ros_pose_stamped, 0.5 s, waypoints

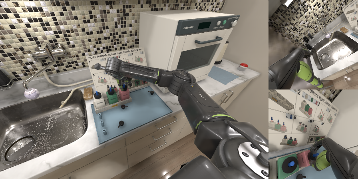R 585 -218 977, 0 1 -100, 67 -74 -1, 29, tips 9 26 123, 25 67 124, 6 74 125, -10 43 56, -22 41 51. L 363 421 1269, 0 0 -100, -100 0 0, 96, tips 15 12 123, 21 -106 124, 4 -106 125, -13 -107 122, -28 -104 102. Base. Head -28 41. Camera 97 -39 1405, 66 -35 -66, -47 -88 0
right_pose: {position: {x: 0.5845, y: -0.2184, z: 0.9771}, orientation: {x: -0.934, y: -0.357, z: -0.002, w: 0.007}}
right_gripper: {position: 0.0292}
right_thumb: {thumb_x: 0.0091, thumb_y: 0.0259, thumb_z: 0.1235}
right_index: {index_x: 0.0248, index_y: 0.0666, index_z: 0.1245}
right_middle: {middle_x: 0.0062, middle_y: 0.0738, middle_z: 0.1255}
right_ring: {ring_x: -0.0099, ring_y: 0.0433, ring_z: 0.0558}
right_little: {little_x: -0.0217, little_y: 0.0414, little_z: 0.0512}
left_pose: {position: {x: 0.3630, y: 0.4214, z: 1.2689}, orientation: {x: 0.707, y: -0.707, z: 0.000, w: 0.000}}
left_gripper: {position: 0.0960}
left_thumb: {thumb_x: 0.0150, thumb_y: 0.0120, thumb_z: 0.1231}
left_index: {index_x: 0.0211, index_y: -0.1056, index_z: 0.1242}
left_middle: {middle_x: 0.0040, middle_y: -0.1062, middle_z: 0.1253}
left_ring: {ring_x: -0.0126, ring_y: -0.1069, ring_z: 0.1215}
left_little: {little_x: -0.0281, little_y: -0.1044, little_z: 0.1022}
base: {forward: 0.0000, left: 0.0000, turn_left: 0.000}
head: {pan: -0.489, tilt: 0.717}

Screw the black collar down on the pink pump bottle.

right_pose: {position: {x: 0.5878, y: -0.2145, z: 0.9759}, orientation: {x: -0.926, y: -0.377, z: 0.001, w: 0.008}}
right_gripper: {position: 0.0138}
right_thumb: {thumb_x: 0.0227, thumb_y: 0.0556, thumb_z: 0.1128}
right_index: {index_x: 0.0217, index_y: 0.0547, index_z: 0.1205}
right_middle: {middle_x: 0.0058, middle_y: 0.0543, middle_z: 0.1183}
right_ring: {ring_x: -0.0100, ring_y: 0.0436, ring_z: 0.0556}
right_little: {little_x: -0.0214, little_y: 0.0414, little_z: 0.0512}
left_pose: {position: {x: 0.3635, y: 0.4218, z: 1.2684}, orientation: {x: 0.707, y: -0.707, z: 0.000, w: 0.000}}
base: {forward: 0.0001, left: 0.0001, turn_left: 0.001}
